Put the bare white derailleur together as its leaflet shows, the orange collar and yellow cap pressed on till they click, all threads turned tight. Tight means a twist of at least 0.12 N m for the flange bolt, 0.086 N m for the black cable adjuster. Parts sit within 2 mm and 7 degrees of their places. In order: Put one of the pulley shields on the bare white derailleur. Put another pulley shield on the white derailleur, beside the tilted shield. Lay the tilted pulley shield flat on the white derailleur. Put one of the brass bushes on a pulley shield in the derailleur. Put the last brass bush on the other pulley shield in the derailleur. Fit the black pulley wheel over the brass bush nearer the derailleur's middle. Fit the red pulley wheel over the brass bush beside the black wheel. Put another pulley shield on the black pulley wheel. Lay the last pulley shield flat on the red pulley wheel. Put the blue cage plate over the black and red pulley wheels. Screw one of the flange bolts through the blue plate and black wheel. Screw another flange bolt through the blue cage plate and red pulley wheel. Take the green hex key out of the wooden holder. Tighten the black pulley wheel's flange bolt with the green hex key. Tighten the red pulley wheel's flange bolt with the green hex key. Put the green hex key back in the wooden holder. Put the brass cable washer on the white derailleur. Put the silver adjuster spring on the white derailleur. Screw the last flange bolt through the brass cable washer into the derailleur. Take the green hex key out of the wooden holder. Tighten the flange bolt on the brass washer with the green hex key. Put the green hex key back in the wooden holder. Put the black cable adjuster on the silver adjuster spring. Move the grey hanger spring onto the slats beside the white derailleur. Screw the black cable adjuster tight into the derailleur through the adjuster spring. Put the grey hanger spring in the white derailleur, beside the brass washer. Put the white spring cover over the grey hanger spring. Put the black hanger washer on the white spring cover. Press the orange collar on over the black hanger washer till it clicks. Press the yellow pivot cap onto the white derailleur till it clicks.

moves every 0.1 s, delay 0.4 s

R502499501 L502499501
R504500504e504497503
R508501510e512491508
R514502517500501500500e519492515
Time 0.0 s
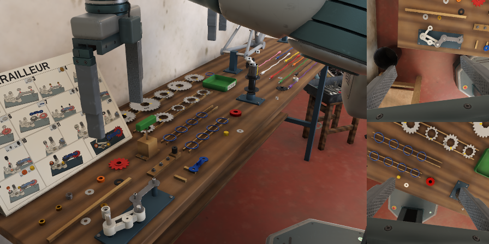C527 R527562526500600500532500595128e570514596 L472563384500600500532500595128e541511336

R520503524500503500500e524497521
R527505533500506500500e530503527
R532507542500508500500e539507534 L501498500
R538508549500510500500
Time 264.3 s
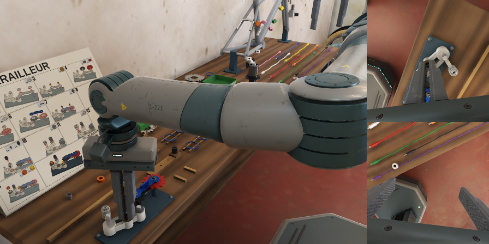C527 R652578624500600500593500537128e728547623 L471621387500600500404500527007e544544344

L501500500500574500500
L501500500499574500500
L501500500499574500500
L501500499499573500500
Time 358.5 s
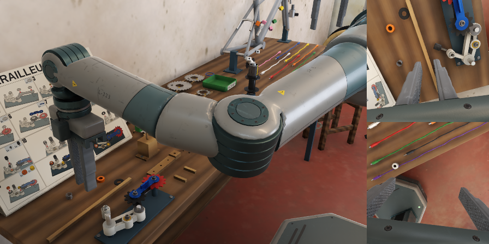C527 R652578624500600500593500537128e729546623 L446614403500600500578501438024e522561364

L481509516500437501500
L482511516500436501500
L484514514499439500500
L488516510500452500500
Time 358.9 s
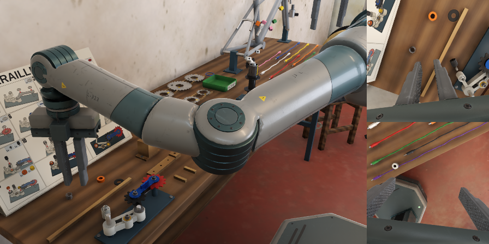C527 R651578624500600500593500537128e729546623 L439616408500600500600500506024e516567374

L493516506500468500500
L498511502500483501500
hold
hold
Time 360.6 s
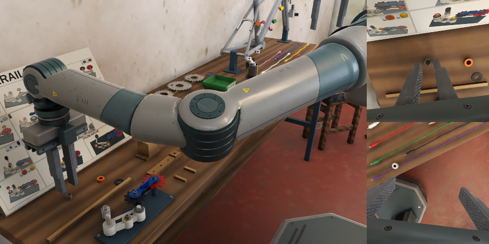C527 R652578624500600500593500537128e729546623 L432624414500600500556500583024e510566382

Le498484499
Le499483499
Le498483500
Le497482501
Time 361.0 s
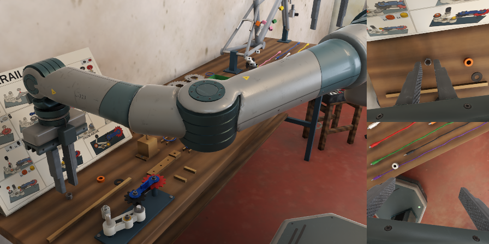C527 R652578624500600500593500537128e729546623 L432624414500600500556500583024e510558380

Le498484501
Le497484502
Le498484502
Le497484503
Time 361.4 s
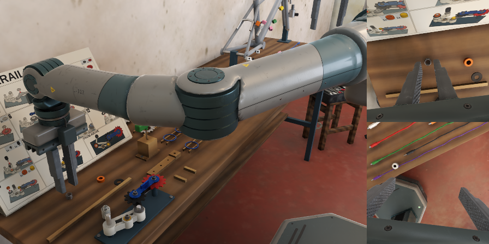C527 R651578624500600500593500537128e729546623 L432624414500600500556500583024e510552380

Le497484505
hold
hold
hold
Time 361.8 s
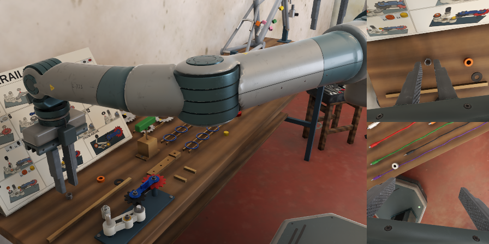C527 R652578624500600500593500537128e729547623 L432624414500600500556500583024e509548380

hold
Re497504502 L500506500e498508503
L500513500
L500517500
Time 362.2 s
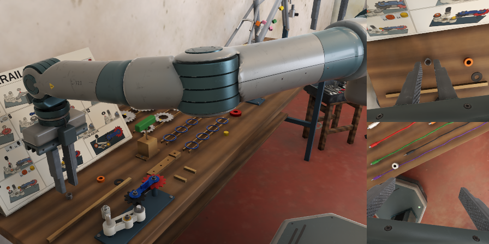C527 R651578624500600500593500537128e729546622 L432624414500600500556500583024e509545380

L501515500
L501511500
L501507499
L501504499
hold
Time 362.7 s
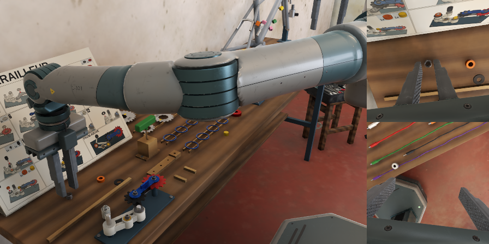C527 R652578624500600500593500537128e728547623 L431628414500600500556500583024e509548381

hold
L501499500500500500489
hold
hold
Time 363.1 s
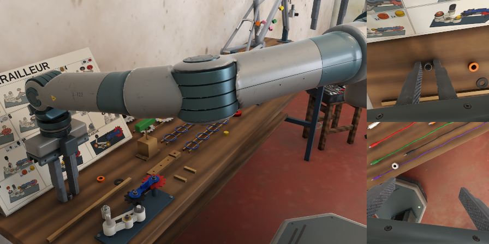C527 R652578624500600500593500537128e728547623 L431631414500600500556500583024e509549381

hold
L501492500
L502485499
L506477494
L512473488
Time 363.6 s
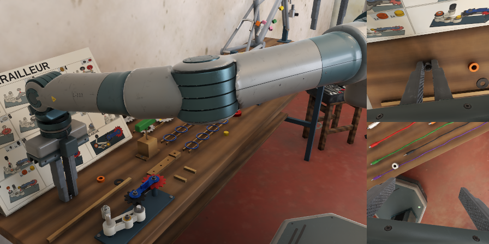C527 R652578624500600500593500537128e728547623 L432631414500600500556500583016e509549381

L522471477
L532470467
L540470458
L545471453
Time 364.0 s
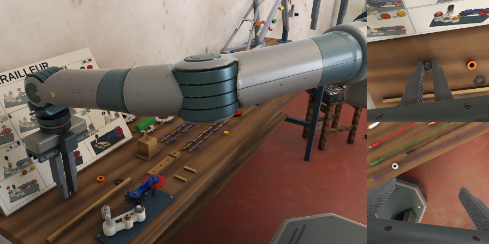C527 R651578624500600500593500537128e728547623 L432627414500600500556500583016e510547378

L548475450
L548481451
L544490456
L537499463
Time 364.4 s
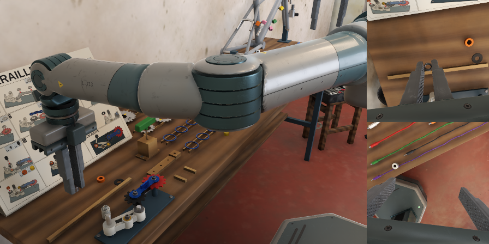C527 R652578624500600500593500537128e728547623 L441618405499600500556501583016e518545368

L524508475
L513512487
L505510496
L502505499
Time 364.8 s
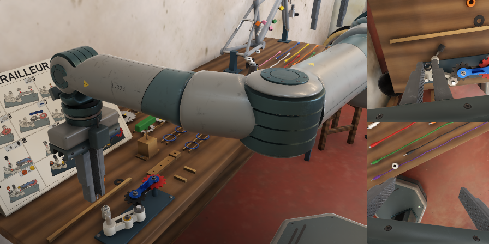C527 R652578623500600500593500537128e728547623 L458612388499600500556501583016e536546349

hold
hold
hold
hold
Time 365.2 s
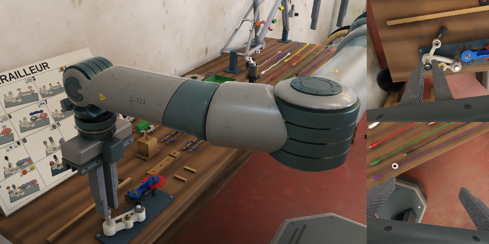C527 R652578623500600500593500537128e728547623 L462615384500600500556500583016e539546347

L500500500
L500501500
L500502500
L500504500
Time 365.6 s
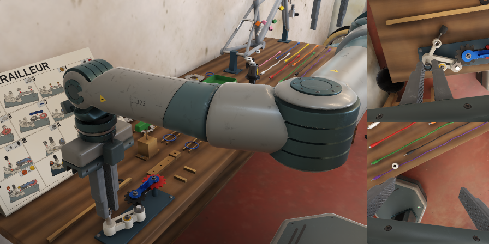C527 R652578624500600500593500537128e728547623 L462615383500600500556500583016e539546347

L500505500
L501507500
L501507500
L501508500
L501507499
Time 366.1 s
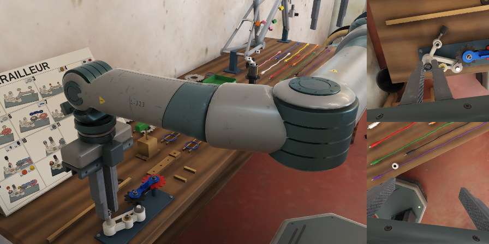C527 R652578624500600500593500537128e728547623 L462616383500600500556500583016e539547347

L501507500
L501507500
L501507500
L501505500
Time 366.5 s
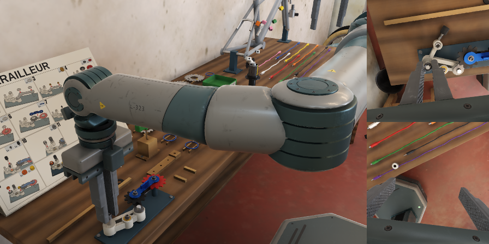C527 R652578624500600500593500537128e728547623 L462619383500600500556500583016e539547347

hold
hold
hold
L501492500
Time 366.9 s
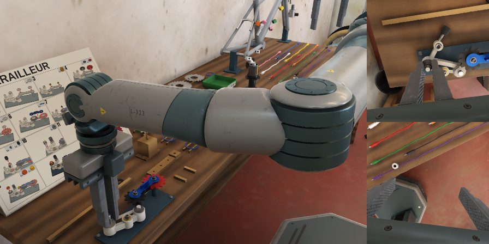C527 R652578624500600500593500537128e728547623 L462622383500600500556500583016e539547347

L501484500
L501478500
L500476500
L493477500
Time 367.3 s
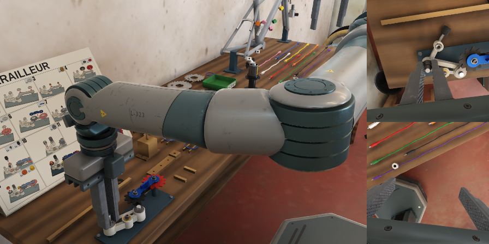C527 R651578624500600500593500537128e728547623 L462622383500600500556500583016e539547347

L484480501
L470489502
L460500503
Re500500501 L460518502e468498529
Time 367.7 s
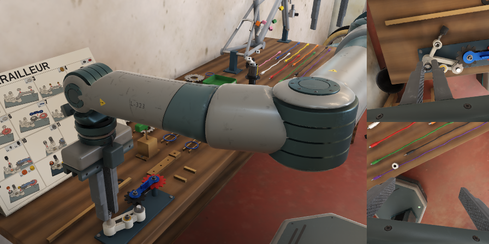C527 R652578623500600500593500537128e728547623 L461615383500600500556500583016e539546347

L467534502
L480541501
L490540499
L497532499
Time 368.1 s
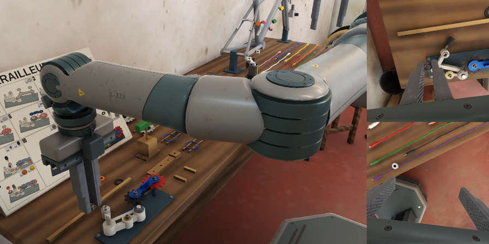C527 R652578624500600500593500537128e728547623 L452613384500600500556499583016e533546352

L499522499
L501514499
L501507500
L501503500
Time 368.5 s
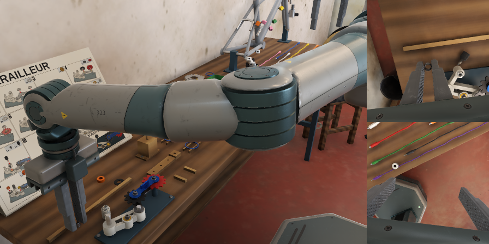C527 R651578623500600500593500537128e728547623 L445627384501600500556500583016e525547359

L501501500
hold
hold
hold
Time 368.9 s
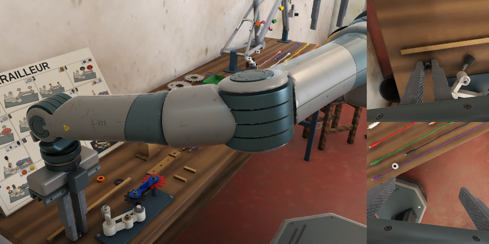C527 R652578624500600500593500537128e728547623 L445631384500600500556500583016e525548360

L501498499500500500506
hold
hold
L501499500
hold
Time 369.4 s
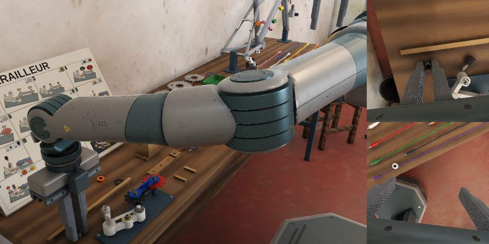C527 R652578624500600500593500537128e728547623 L445631384500600500556500583016e525548360

hold
L501498500
L501494500
L501488500499498500500
L501481500495487500500
L502476500491473500500
L503472501488461500500
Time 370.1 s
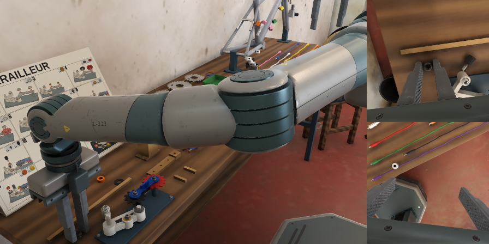C527 R651578624500600500593500537128e728547623 L445631384500600500556500583022e525548360

L504470502486454502503
L506470505484452503500
Re499500501 L508472509483451505500e485489518
L510477514483452507500
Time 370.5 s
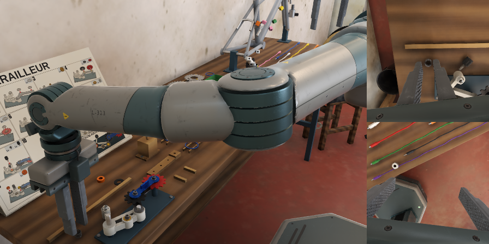C527 R652578623500600500593500537128e728547623 L445624384501600492535507594022e524547361

L512483518482452510500
L514490521481453512500
L515495523481453514500
L515500523481454516500e482499528
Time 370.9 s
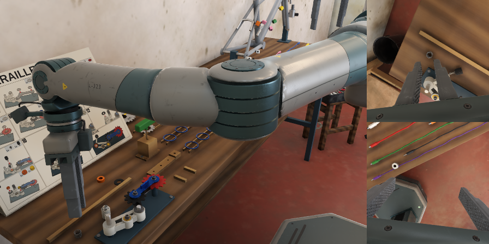C527 R651578624500600500593500537128e728547623 L447615387506597476480525595025e520544365

L514504523481455518500
L513510520481456520500
L511514518480457521500
L509520512480459523500
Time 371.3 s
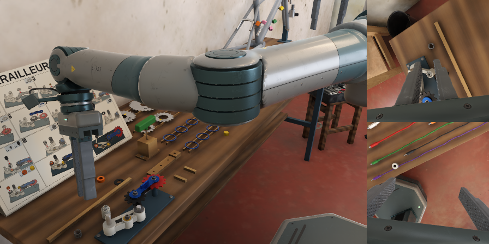C527 R652578624500600500593500537128e728547623 L451613394509591459432536564025e514544372

L507523508480461524500
L505523504482466523500
L503519501484472520500e489510525
L502512500490482514500e493508516
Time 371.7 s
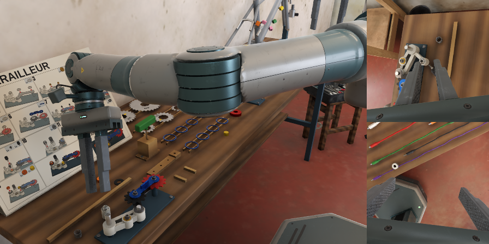C527 R652578624500600500593500537128e728548623 L454617400513583446407528522025e510545379

Re500496500 Le495503508
hold
hold
L501500499500500500500
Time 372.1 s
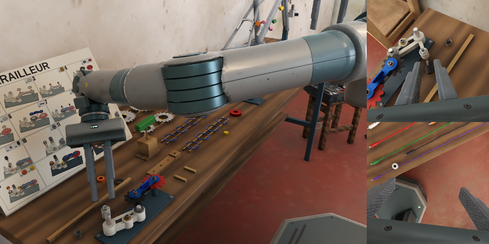C527 R651578624500600500593500537128e728548623 L456624401516574435402505481025e505550388

hold
hold
hold
L501503498500497500500
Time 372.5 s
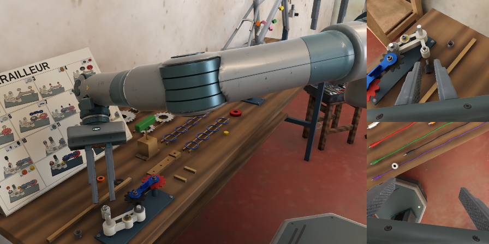C527 R652578624500600500593500537128e728547623 L456625401516573434403500476025e504550390

L502508497500495500500
L502511496
L502510496
L502508496
L501505497
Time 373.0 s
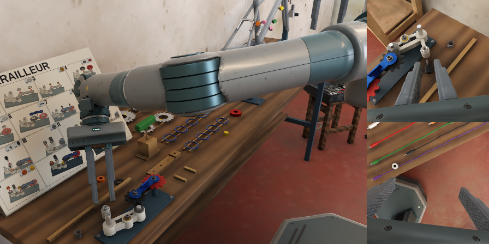C527 R652578624500600500593500537128e728547623 L456625401517573434403500476025e504550390

L501503498
hold
hold
L501499499500500501475
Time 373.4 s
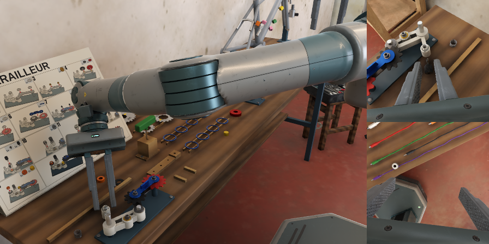C527 R652578624500600500593500537128e728547623 L456629400519573434404500472025e504552391

hold
hold
hold
hold
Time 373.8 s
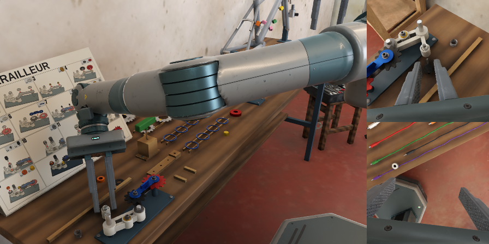C527 R652578624500600500593500537128e728547623 L456630400519573434404500472025e504553391

hold
L500498501
L500497502
L500494504
L500491505501500500500
L499484505504498501500
L500477504507497502500
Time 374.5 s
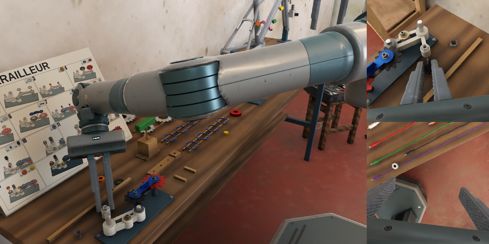C527 R652578624500600500593500537128e728547623 L456630400519573434404499472015e504553390

L500471502512494503500
L501469500516493505500
L501470500520491506500
L502474499520491507500
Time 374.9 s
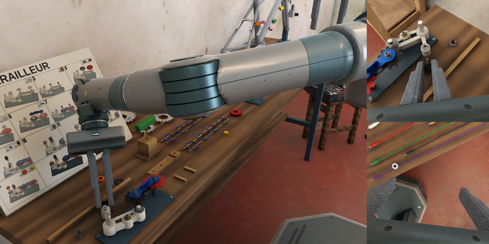C527 R652578624500600500593500537128e728547623 L456627401519574435404500472015e504552391

L502480498521491508500
L502486497520491509500
L502491496520491509500
L503494495520491509500
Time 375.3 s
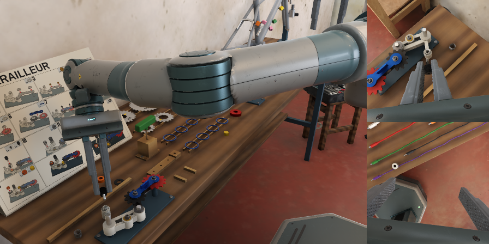C527 R652578624500600500593500537128e728547623 L456618402519584449406500465015e508547382

L503496495520491510500
L503497494520491511500
L503497494519491511500
L503498493519491512500
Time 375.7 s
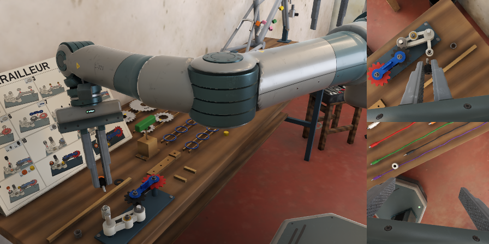C527 R652578624500600500593500537128e728547623 L456613401514595471411499455015e516545370

L503499494519491512500
L503500493518491513500
L503501493518491513500
Re499499500 L503501493518492514500e544505469
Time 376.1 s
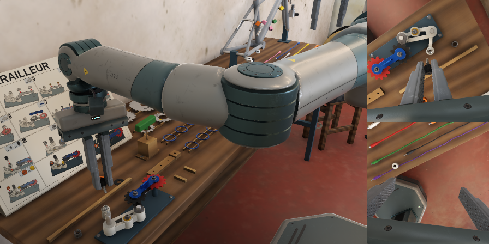C527 R652578624500600500593500537128e728547623 L457612400504600494416500446015e526546358

L503502493518492514500
L503503493517491515500
L502503493517491515500
L502504494516491515500
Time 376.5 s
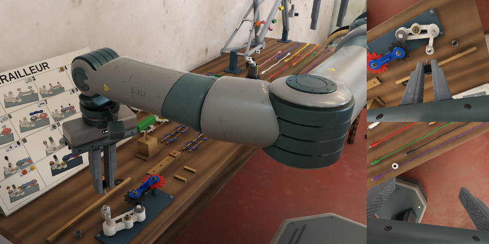C527 R652578623500600500593500537128e728547623 L458612397487598516423499437015e543546344

L502504495516491516500e542510482
L502504495515491516500
L502504496515491517500
L502504496514492516500
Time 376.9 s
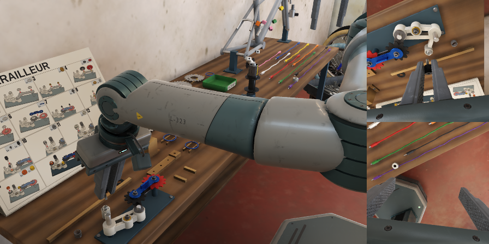C527 R652578623500600500593500537128e728547623 L458613395470591529428499430015e554548338

L502502498510494512500
L501500499
hold
hold
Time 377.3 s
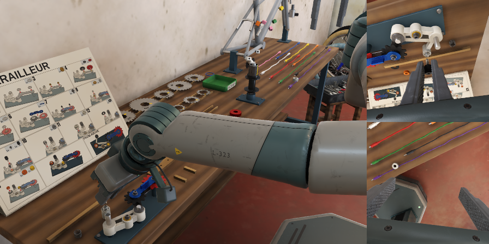C527 R652578623500600500593500537128e728546623 L459615394449576541437499422015e571552332

hold
hold
L501499500
L501500500
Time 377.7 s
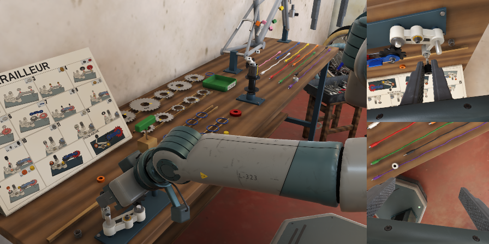C527 R652578624500600500593500537128e728546623 L459616393441568543440500420015e575553331

L501501500
L501501500
L501501500
L501502500
L501502500
L501503500
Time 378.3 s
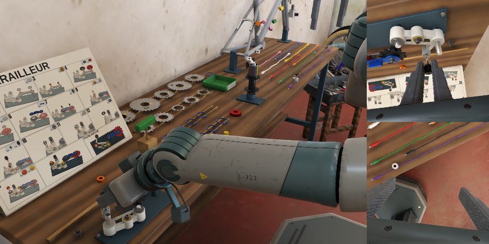C527 R651578624500600500593500537128e728546623 L459616393441569543440500420015e574553331

L500503500
L501504500
hold
hold
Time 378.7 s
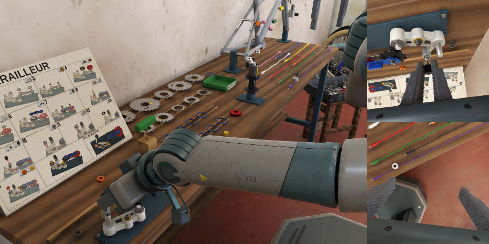C527 R651578624500600500593500537128e728546623 L459617393441569543440500420015e574553331

hold
hold
L500500499
hold
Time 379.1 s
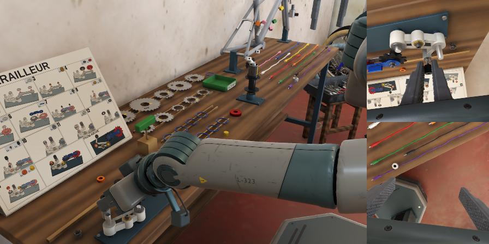C527 R651578624500600500593500537128e728546623 L459618394441569543440499420015e574553331

L500501499
L501501500
L501501500
L501502500
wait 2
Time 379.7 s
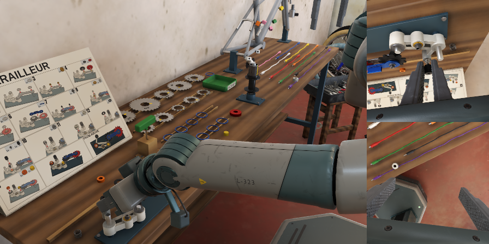C527 R651578624500600500593500537128e728546623 L459619393441569543440500420015e574553331

hold
L501500499500503500500
L501500499500506500500
L501500499500509500500
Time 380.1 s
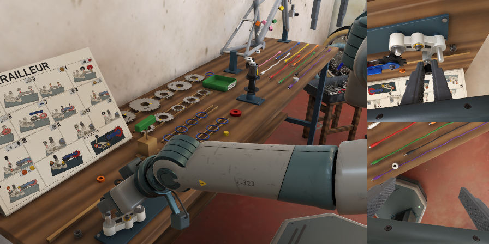C527 R652578624500600500593500537128e728546623 L459619393441569543440500420015e574553331

L501500499500511500500
L501500499500513500500
L501500500500514500500
L501500500500514500500
